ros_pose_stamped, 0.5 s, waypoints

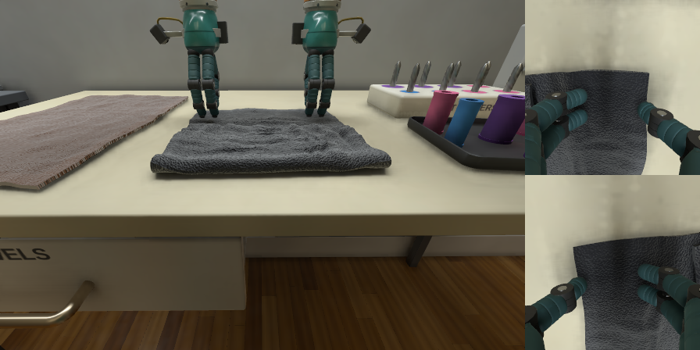R 639 -98 828, -1 -1 -100, -100 0 1, 50, tips 0 -34 145, 12 33 147, -12 33 146. L 633 99 828, 0 -2 -100, 100 0 0, 50, tips 0 34 146, 12 -33 147, -12 -33 147. Base. Head 0 30. Camera 185 0 927, 87 0 -50, 0 -100 0
right_pose: {position: {x: 0.6394, y: -0.0980, z: 0.8276}, orientation: {x: 0.708, y: -0.706, z: 0.001, w: 0.005}}
right_gripper: {position: 0.0502}
right_thumb: {thumb_x: 0.0000, thumb_y: -0.0343, thumb_z: 0.1453}
right_index: {index_x: 0.0115, index_y: 0.0331, index_z: 0.1466}
right_middle: {middle_x: -0.0115, middle_y: 0.0330, middle_z: 0.1463}
left_pose: {position: {x: 0.6328, y: 0.0992, z: 0.8281}, orientation: {x: 0.707, y: 0.707, z: -0.007, w: 0.004}}
left_gripper: {position: 0.0496}
left_thumb: {thumb_x: 0.0000, thumb_y: 0.0338, thumb_z: 0.1457}
left_index: {index_x: 0.0115, index_y: -0.0329, index_z: 0.1468}
left_middle: {middle_x: -0.0115, middle_y: -0.0329, middle_z: 0.1468}
base: {forward: 0.0000, left: 0.0000, turn_left: 0.000}
head: {pan: 0.000, tilt: 0.522}

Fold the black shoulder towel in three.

right_pose: {position: {x: 0.6400, y: -0.0986, z: 0.8197}, orientation: {x: 0.708, y: -0.706, z: 0.002, w: 0.004}}
right_gripper: {position: 0.0505}
right_thumb: {thumb_x: 0.0000, thumb_y: -0.0344, thumb_z: 0.1448}
right_index: {index_x: 0.0115, index_y: 0.0331, index_z: 0.1468}
right_middle: {middle_x: -0.0115, middle_y: 0.0335, middle_z: 0.1464}
left_pose: {position: {x: 0.6320, y: 0.0995, z: 0.8195}, orientation: {x: 0.707, y: 0.707, z: -0.007, w: 0.005}}
left_gripper: {position: 0.0498}
left_thumb: {thumb_x: 0.0000, thumb_y: 0.0342, thumb_z: 0.1458}
left_index: {index_x: 0.0115, index_y: -0.0327, index_z: 0.1471}
left_middle: {middle_x: -0.0115, middle_y: -0.0328, middle_z: 0.1469}
base: {forward: -0.0008, left: 0.0001, turn_left: 0.000}
head: {pan: 0.002, tilt: 0.521}
